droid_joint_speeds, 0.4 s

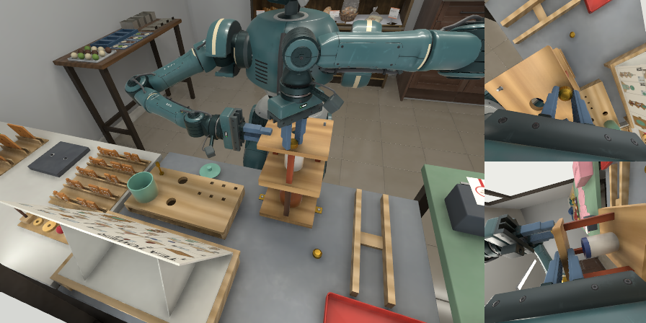R joints 63 54 -80 124 -17 21 -2, 354 12 1018, 1 100 0, 0 0 -100, 12. L joints 114 30 -93 106 -68 93 124, 393 84 1042, 0 1 -100, 74 -67 0, 25. Torso joints 340. Base. Camera 851 144 1418, -66 -28 -69, -32 94 -7

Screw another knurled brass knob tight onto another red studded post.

[0.00, 0.00, 0.00, 0.00, 0.00, 0.00, 0.00, 1.00, -0.22, 0.00, 0.26, 0.01, -0.14, 0.18, -2.17, 0.87, 0.001, 0.000, 0.000, 0.000]
